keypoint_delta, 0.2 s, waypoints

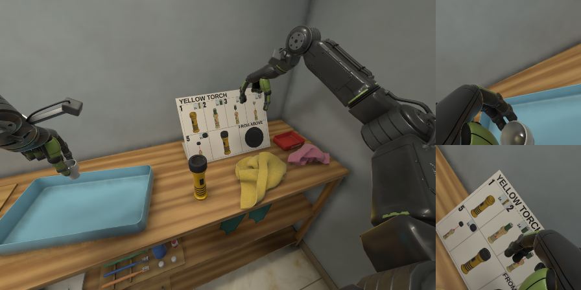R 127 257 564, -1 100 0, -74 -1 68, 76, tips 15 1 124, 24 92 126, 7 92 125, -10 40 66, -22 39 60. L -392 310 312, 0 100 0, 61 0 -79, 35, tips 15 -20 124, 24 -71 125, 5 -69 125, -10 -42 56, -22 -42 51. Base. Head -22 38. Camera 553, 0 62 79, 100 0 0

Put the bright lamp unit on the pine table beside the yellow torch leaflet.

R500500499503499498496499504t500500501i500500500m500500500r500500499l500500500 L500500499491500513509500489t501487498i499507498m500506498r499500501l500500500 B509453512
